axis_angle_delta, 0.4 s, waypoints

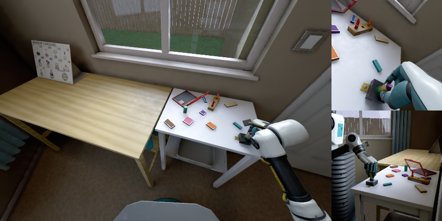R 475 -397 54, 4 -1 -100, 92 -39 4, 3, tips 15 34 124, 16 60 125, 7 45 62, -10 43 56, -22 41 51. Base. Camera 145 1 565, 69 4 -72, 4 -100 -1

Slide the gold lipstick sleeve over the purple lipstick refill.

position: -0.1 0.0 -1.0; rotation: 0.33 0.93 -0.17 0.7; gripper: 0.0; thumb: 0.5 3.4 -1.7; index: 0.8 -3.6 -2.0; middle: 0.0 0.0 0.0; ring: 0.0 0.0 0.0; little: 0.0 0.0 0.0
base: 0.0 0.0 0.0
